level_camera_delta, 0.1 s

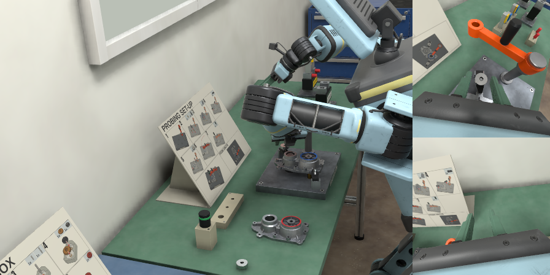R 153 676 1920, -72 67 17, 23 0 97, 33. L 205 797 1696, -4 69 72, 100 0 6, 42. Base. Camera 902, -3 41 91, 100 8 0

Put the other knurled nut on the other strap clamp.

R500500500 L487481475500493500500 B500500500
